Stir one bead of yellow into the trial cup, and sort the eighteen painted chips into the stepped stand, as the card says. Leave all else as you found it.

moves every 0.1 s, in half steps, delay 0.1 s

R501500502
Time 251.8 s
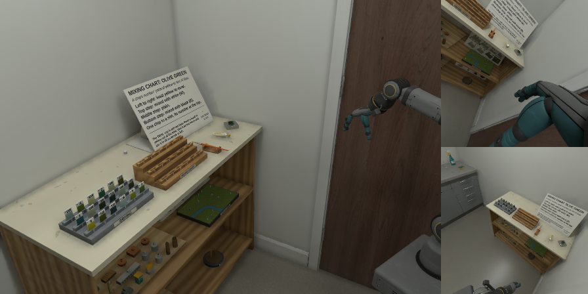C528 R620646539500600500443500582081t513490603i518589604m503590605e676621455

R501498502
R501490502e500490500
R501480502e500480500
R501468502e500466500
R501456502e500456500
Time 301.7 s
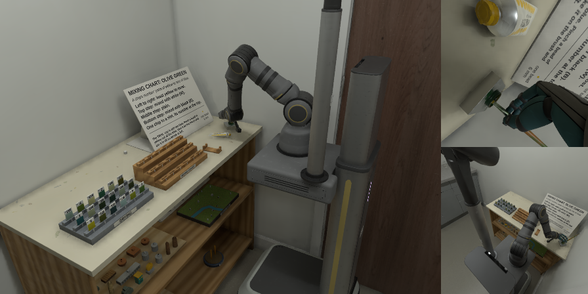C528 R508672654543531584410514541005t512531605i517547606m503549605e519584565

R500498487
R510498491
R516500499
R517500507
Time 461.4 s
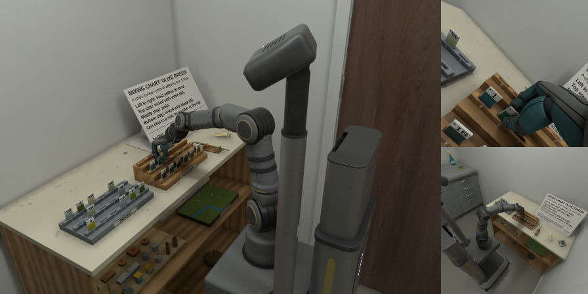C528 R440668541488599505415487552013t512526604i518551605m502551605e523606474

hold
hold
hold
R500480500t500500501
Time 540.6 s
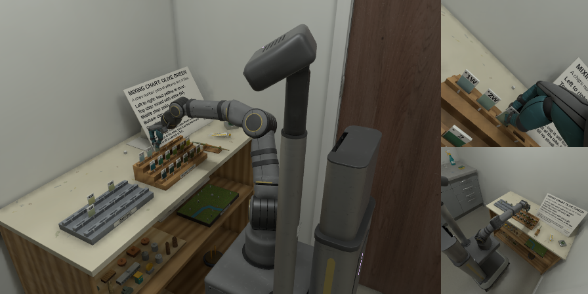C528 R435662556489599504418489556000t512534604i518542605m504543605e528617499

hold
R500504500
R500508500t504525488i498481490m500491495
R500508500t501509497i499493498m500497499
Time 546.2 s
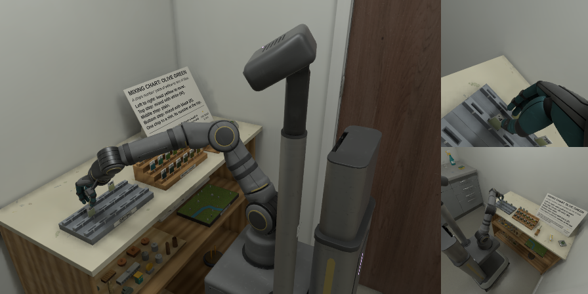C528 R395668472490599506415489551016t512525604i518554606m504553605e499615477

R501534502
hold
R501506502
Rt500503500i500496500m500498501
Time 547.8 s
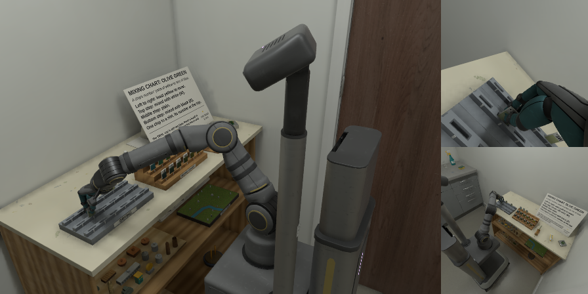C528 R395674472490599506415489551000t512534604i518543606m505544605e499616478

R501488502
R501470502
R503442503
R504416507
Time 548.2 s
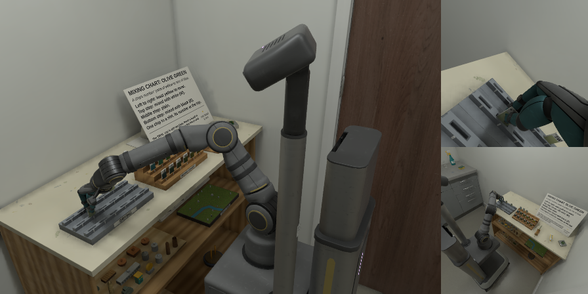C528 R395671472490599506415489551000t512534604i518542606m502543605e499615477

R511400524
R523396547e534486508
R536408577
R547430601
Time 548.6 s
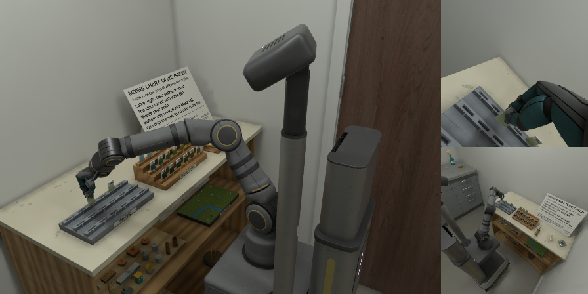C528 R397656476490599506415489551000t512534604i518542606m502543605e504613478

R555452617
R559468624
R562476627
R562478627e552490511
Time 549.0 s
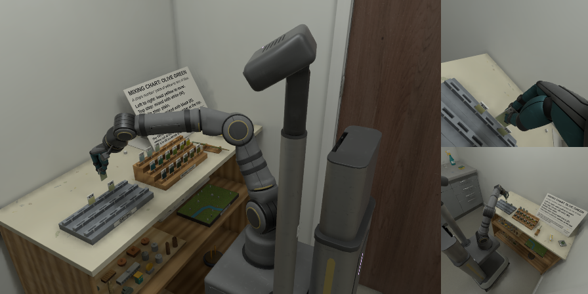C528 R406648494490599506415489551000t512534604i518542606m502543605e514610479

R562480627e545494518
R562478627e539500524
R560478628e534504529
R560478628e530508537
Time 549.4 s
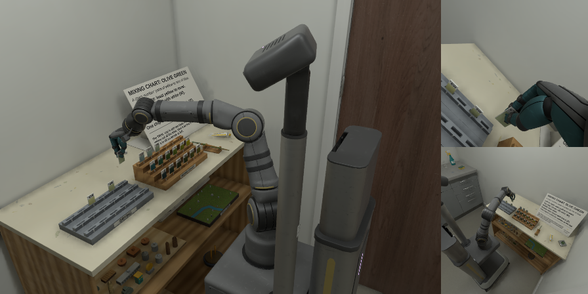C528 R416645515490599506415489551000t512534604i518542606m502543605e521609482

R560478628e527514542
R562480627501500502500e525518547
R562480627e520524552
R562480627
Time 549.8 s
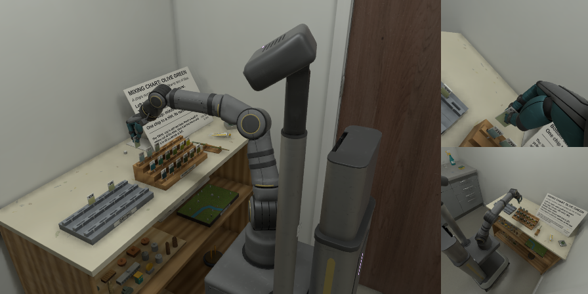C528 R426641535490599506415488551000t512534604i518542606m502543605e525612490

R560484628
R560496628
R553524613
R544562591
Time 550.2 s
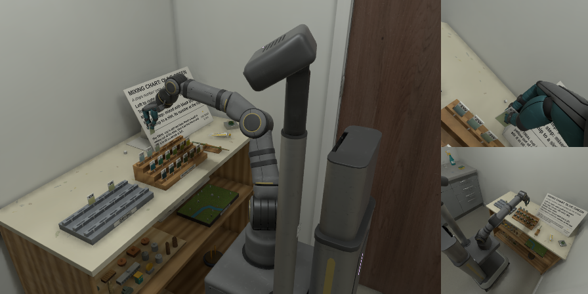C528 R436639556489599506415488551000t512534604i518542606m502543605e526617499

R529586562
R516588533
R506568513i497475485m503486492
R503540503
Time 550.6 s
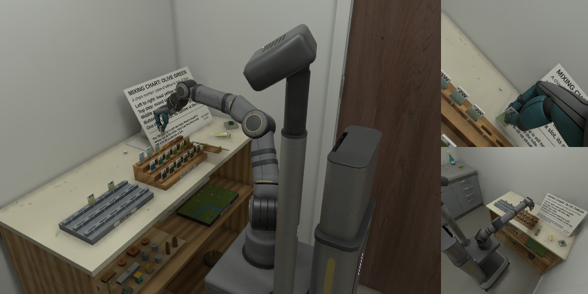C528 R440651565489599506415488551000t512534604i518542606m502543605e529620503

hold
Rm502487493
hold
hold
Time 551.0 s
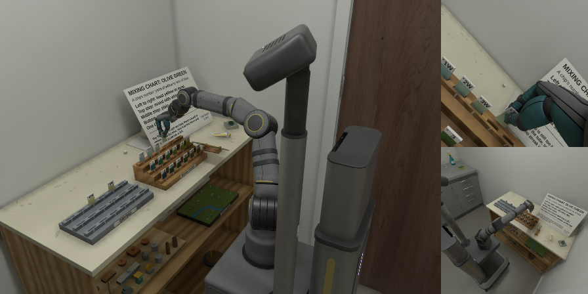C528 R441655566489599506415488551000t512534604i518542605m503543605e530620503

hold
hold
R498500501
hold
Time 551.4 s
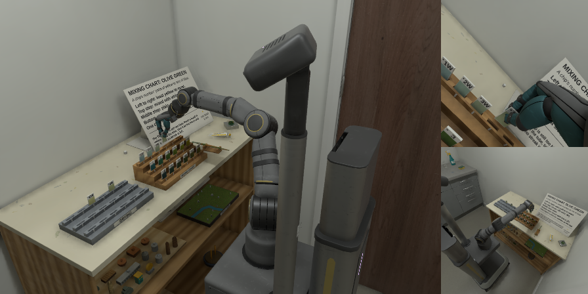C528 R441655566489599506415488551000t512534604i518542605m502543605e530620503

hold
hold
R498508501498504499500
R496516501493508498500
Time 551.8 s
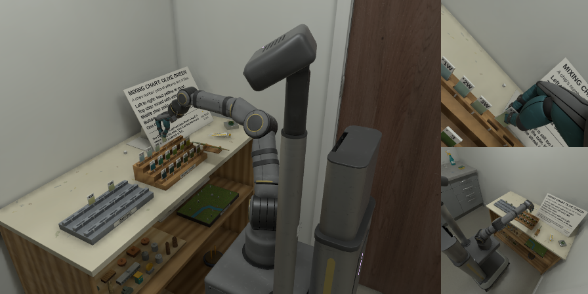C528 R440655566489599506415488551000t512534604i518542605m502543605e530620503

R496522501e498506507
R498520501
R500518500
R500514500
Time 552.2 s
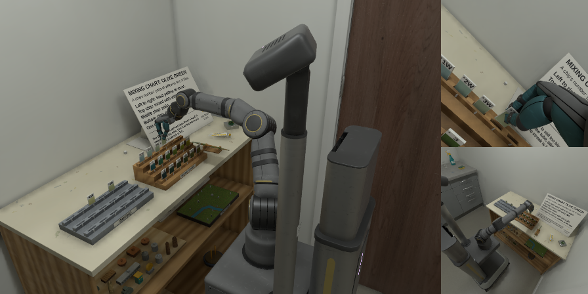C528 R440658566490599504416490554000t512534604i518542605m502543605e529621504

R499516498
R500518500
R500514500
Rm502486491
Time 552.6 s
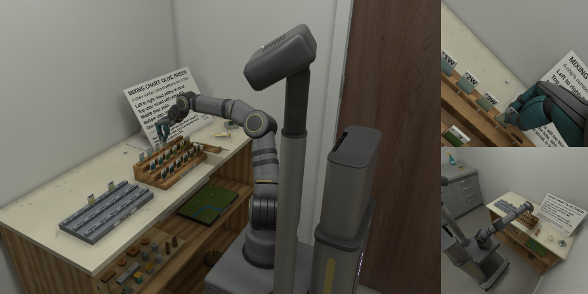C528 R440661566490599504416490554000t512534604i518542605m502543605e530621504

hold
hold
Rt507535479m501487492
hold
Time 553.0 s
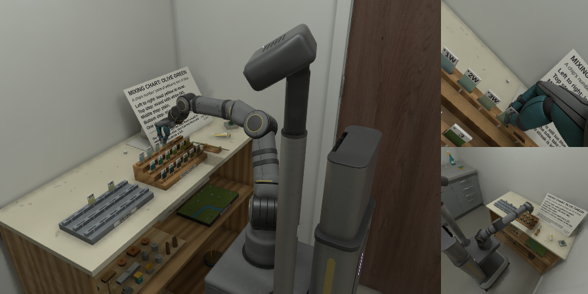C528 R440662566490599504416490554000t512534604i518542605m504543605e530621504

R500502500
R500508500
Rt503519492i499487494m500493497
R499506502t499500500i500499500m500499500
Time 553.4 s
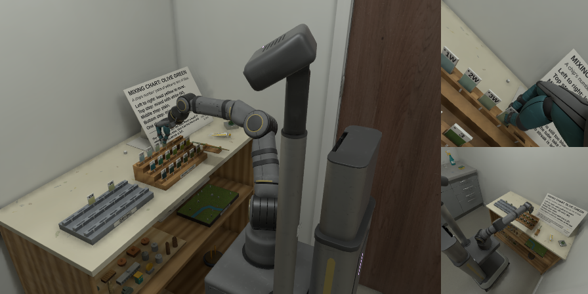C528 R440662565491599504416490554000t512534604i518542605m504543605e530621504

Rt500499500i501501500m500501500
Rt501499500i502501500m500502500
R500502500t501499499i501502499m500502499
Rt500498500i500502500m500503500
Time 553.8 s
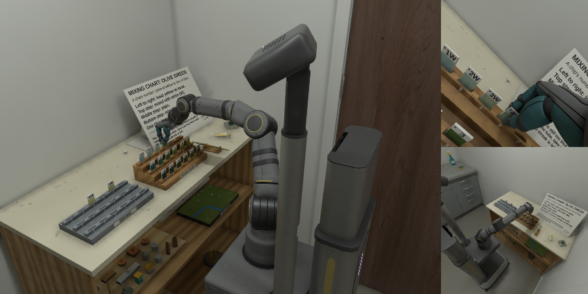C528 R440663566491599504416490554001t512531605i518544606m503545606e530621504

Rt500492500i500512500m500508500
Rt501492500i500510500m500508500
Rt501496500i500507500
Ri500501500
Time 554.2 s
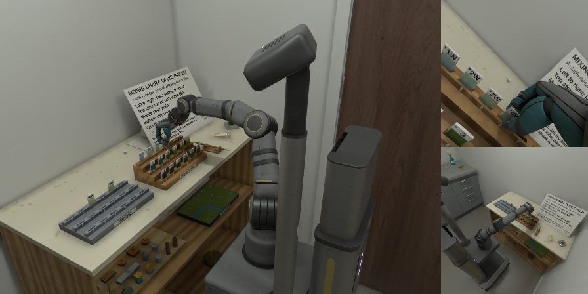C528 R440663566490599504416490554016t512525605i518553605m503552605e530621504

hold
hold
hold
hold
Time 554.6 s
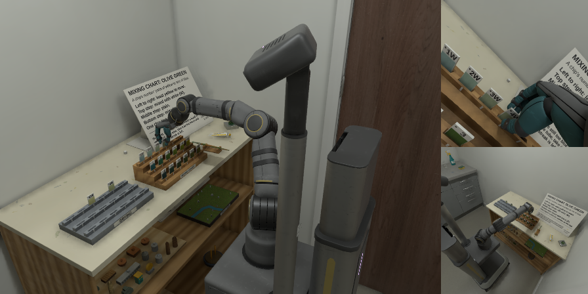C528 R440663566490599504416490554016t513525605i518553606m503554605e530621504

hold
hold
R500480500
R500460500
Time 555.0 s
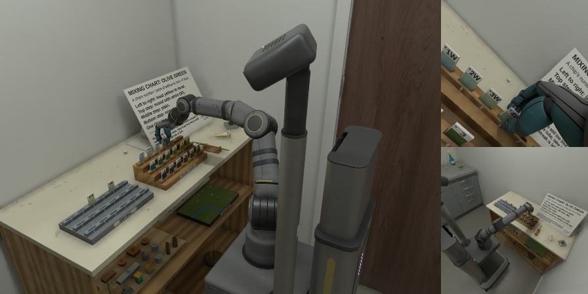C528 R440663566490599504416490554016t513525605i518553606m503554605e530621504

R498432499
R493416490
R477412467
R462422443
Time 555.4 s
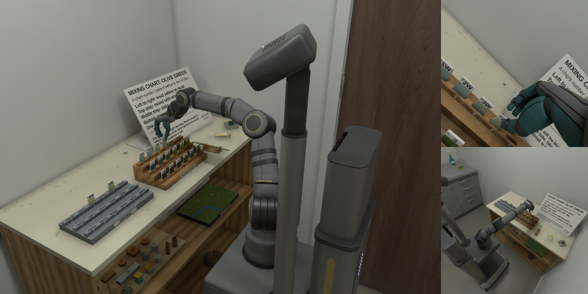C528 R440653565490599504416490554016t513525605i518553606m503554605e527619502

R445456416
R436492400502498499500e485476463
R431520391
R429532390
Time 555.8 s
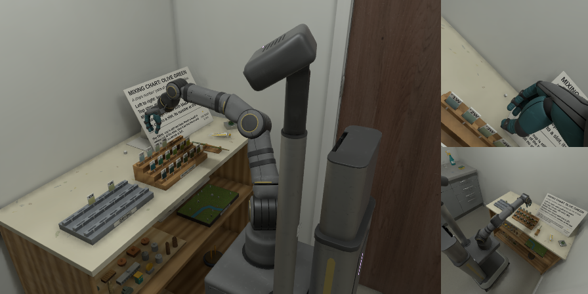C528 R431646552491599504416490554016t513525605i518553606m503554605e524616496

R429536390501498502500
R429538390501498502500
R429540392
R429540390502498499500
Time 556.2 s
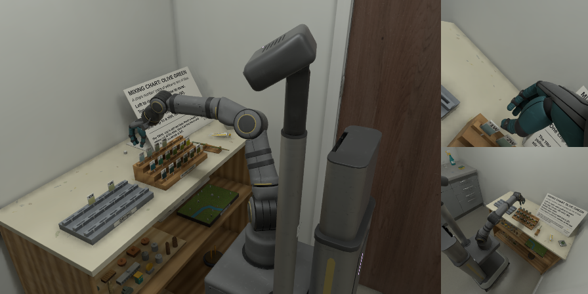C528 R420652534490599505416489553016t513525605i518553606m503554605e519613490

R429540392502498499500
R432538395
R441534409e461508489
R452532425501498502500
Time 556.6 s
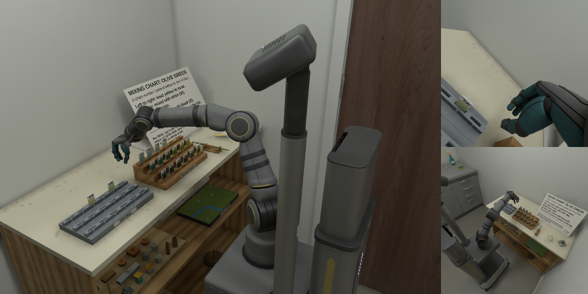C528 R408658517491599506415489552016t513525605i518553606m503554605e512613486

R464532444
R473532458
R484526474
hold
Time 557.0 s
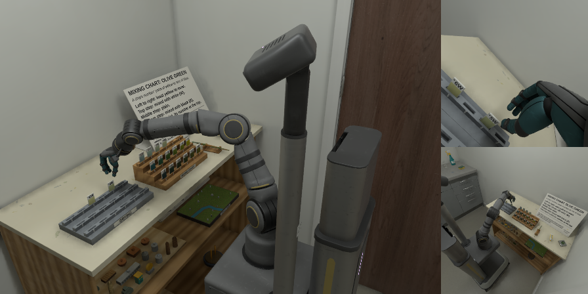C528 R402663507490599506415488551016t513525605i518553606m503554605e508614486

hold
hold
hold
R501518502
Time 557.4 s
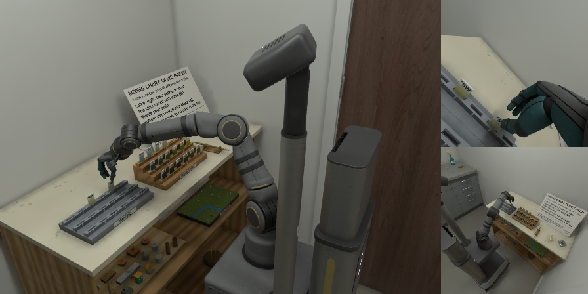C528 R401665506490599506415488551016t513525605i518553606m503554605e508614486

R501536502
R501550502
R501550502
R500536500
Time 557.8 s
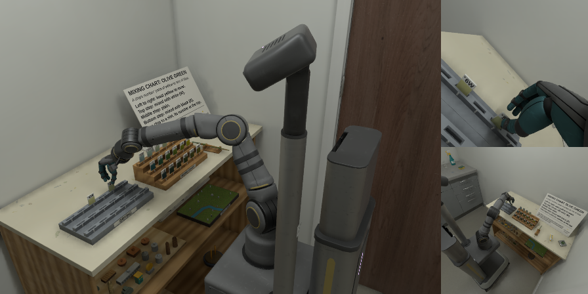C528 R401670506490599506415488551016t513525605i518553606m503554605e507615486

hold
hold
Rt500504500i500497500m500497500
Rt500506500i500494500m500495500
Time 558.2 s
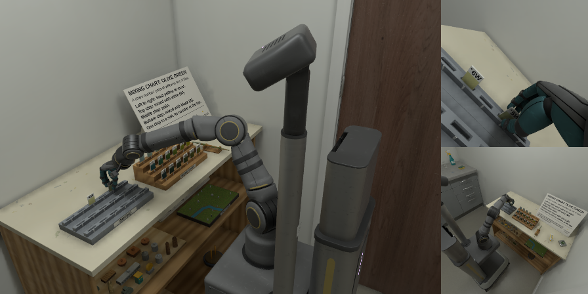C528 R401674506490599506415488551016t513525605i518553606m503554605e507615486

Rm500495500
Rt500505500i500494500m500495500
Rt500505500i500494500m500495500
Rt500505500i500494500m500495500
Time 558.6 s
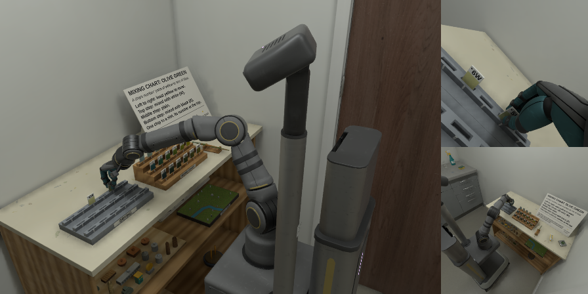C528 R401674506490599506415488551004t513531605i518547606m503548605e507615486

Rt500505500m500495500
Rt501513495i499490496m500497498
R501500502t503526486i498483491m500493495
Rt505535478i498478487m501491493
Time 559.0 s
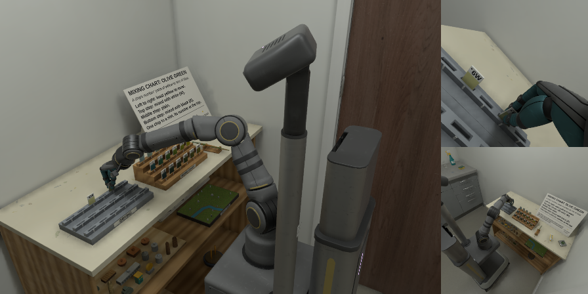C528 R401674506490599506415488551000t513533605i518542606m503544605e507615486

Rt505534479
Rt505533480i497476487m501489494
Rt505532481i497475486
R501488502m499488494
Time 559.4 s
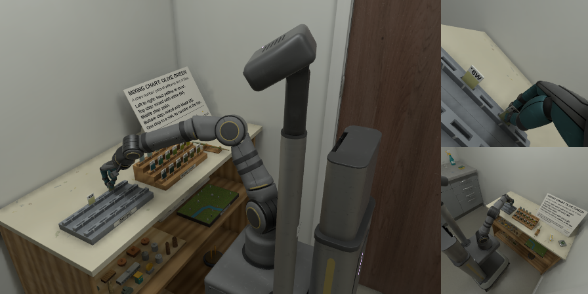C528 R402674506490599506415488551000t513535604i518543606m505545604e507615486

R501470502
R501442504
R504416507
R515398521
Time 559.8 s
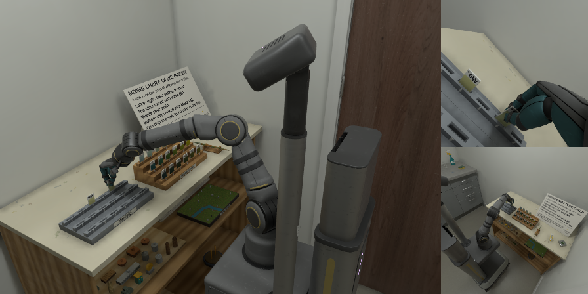C528 R402669507490599506415488551000t513535604i518543606m503544605e508614485

R528394544e527492506
R546406570e536494514
R560428593
R571448608
